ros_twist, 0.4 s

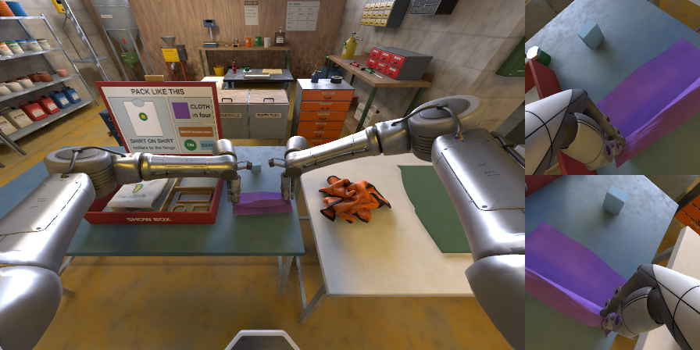R 625 -100 83, -50 0 -87, 87 0 -50, 0, tips 18 45 135, 27 56 136, 5 55 135, -12 52 131. L 620 113 73, -51 0 -86, -86 0 51, 0, tips 18 -46 132, 26 -52 135, 5 -51 135, -12 -51 131. Base. Head 0 42. Camera 141 0 650, 74 0 -67, 0 -100 0

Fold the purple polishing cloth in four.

right_twist: {linear: {x: 0.074, y: 0.000, z: -0.037}, angular: {x: 0.00, y: 0.41, z: 0.00}}
right_gripper: {position: 0.000}
right_thumb: {thumb_x: 0.000, thumb_y: 0.000, thumb_z: 0.000}
right_index: {index_x: 0.000, index_y: 0.000, index_z: 0.000}
right_middle: {middle_x: 0.000, middle_y: 0.000, middle_z: 0.000}
right_ring: {ring_x: 0.000, ring_y: 0.000, ring_z: 0.000}
left_twist: {linear: {x: 0.059, y: 0.000, z: -0.028}, angular: {x: 0.01, y: 0.38, z: 0.00}}
left_gripper: {position: 0.000}
left_thumb: {thumb_x: 0.000, thumb_y: 0.000, thumb_z: 0.000}
left_index: {index_x: 0.000, index_y: 0.000, index_z: 0.000}
left_middle: {middle_x: 0.000, middle_y: 0.000, middle_z: 0.000}
left_ring: {ring_x: 0.000, ring_y: 0.000, ring_z: 0.000}
cmd_vel: {linear: {x: 0.000, y: 0.000}, angular: {z: 0.000}}
head: {pan: 0.00, tilt: 0.00}
